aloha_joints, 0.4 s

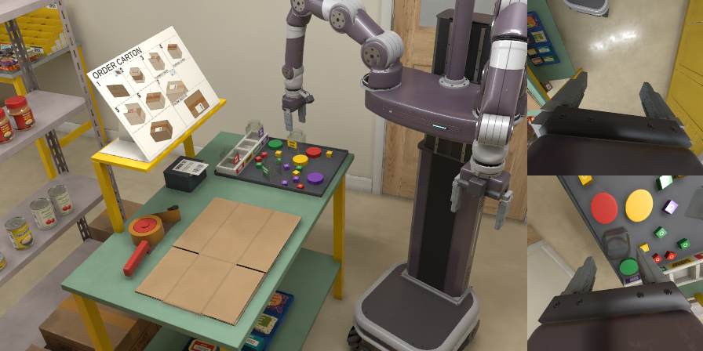R joints 89 55 12 103 0 9 -3, 69 -557 126, 0 0 -100, 100 6 0, 72. L joints 19 20 20 107 0 32 -19, 399 302 304, 0 0 -100, 0 100 0, 94. Torso joints 870. Base. Camera 1380 639 1080, -57 -61 -56, -69 72 -8
[0.327, 0.358, 0.358, 1.874, 0.001, 0.553, -0.327, 1.00, 1.549, 0.967, 0.214, 1.800, 0.004, 0.164, -0.044, 0.76, 0.870, 0.000, 0.000, 0.000]

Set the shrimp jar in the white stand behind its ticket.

[0.327, 0.357, 0.358, 1.874, 0.000, 0.553, -0.327, 1.00, 1.536, 1.033, 0.230, 1.754, 0.004, 0.128, -0.031, 0.76, 0.870, 0.000, 0.000, 0.000]
